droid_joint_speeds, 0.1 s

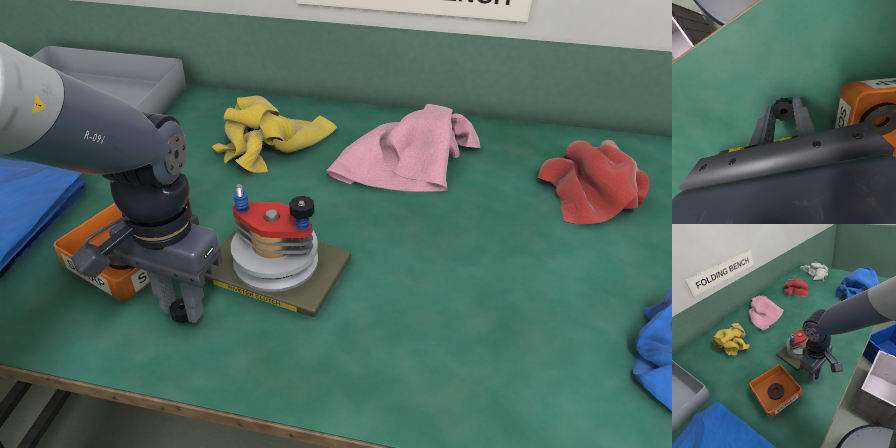R joints 0 32 100 0 48 7, 457 -2 23, 0 0 -100, 12 99 0, 28. Torso joints 413. Camera 37 -313 559, 74 21 -64, 27 -96 0

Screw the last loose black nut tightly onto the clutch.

[0.02, -0.27, -0.10, 0.00, 0.35, -1.33, 0.99, 0.000]
